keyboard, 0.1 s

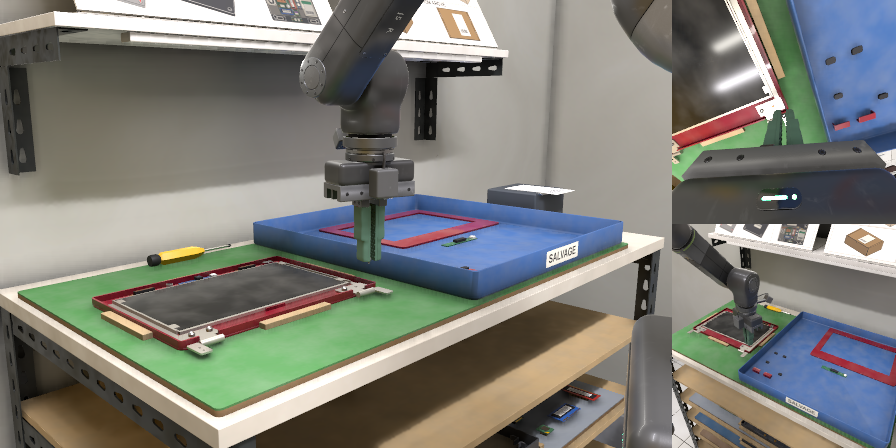R 43 203 831, 0 100 0, 88 0 47, 6. Base. Camera 1064, 0 20 98, 100 0 0

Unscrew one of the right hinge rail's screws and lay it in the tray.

> d15 r6 w6 e10 x6
